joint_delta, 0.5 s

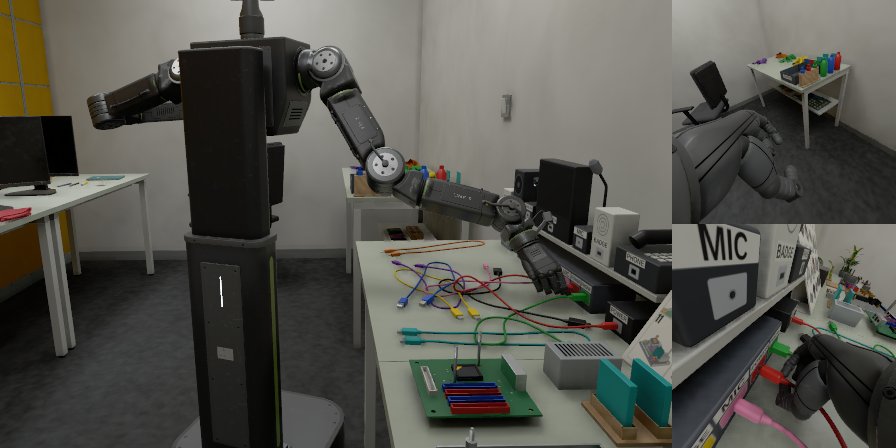R joints -23 28 77 53 -10 -51 103, -71 -772 19, 15 -41 -90, -94 -34 0, 0, tips 10 32 90, 16 45 91, 5 36 61, -8 33 55, -18 33 49. L joints -29 70 21 127 71 -47 43, 423 301 262, 4 -50 -87, -100 -9 0, 20, tips 14 -17 91, 14 -62 91, 5 -36 62, -8 -34 55, -18 -33 50. Torso joints 821. Base. Camera -1170 -660 404, 92 33 -22, 33 -94 -1

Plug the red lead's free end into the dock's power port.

R503504499490498505502500t509500501i500502500m500500501r500500501l500500501 L502502498501498500504500 B500500500
